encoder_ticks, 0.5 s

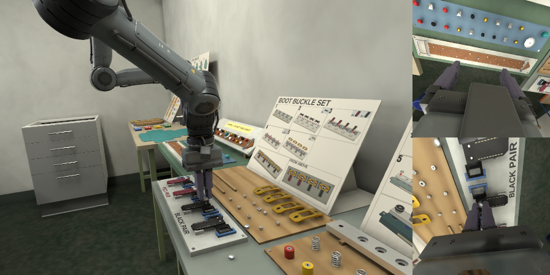R joints -17 45 -27 98 -45 -48 -8, 218 -323 852, 0 0 -100, -100 1 0, 11. L joints -13 -2 9 113 3 -100 -12, 350 303 1002, 0 0 -100, 0 -100 0, 94. Torso joints 674. Base. Camera 28 -943 1130, 31 93 -20, 94 -33 -7
1855,2565,1736,3159,1538,1506,1956,11,1901,2030,2151,3333,2080,911,1912,94,674,0,0,2048

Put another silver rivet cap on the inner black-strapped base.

1863,2556,1720,3130,1570,1516,1929,26,1902,2030,2151,3333,2080,911,1912,94,674,0,0,2048
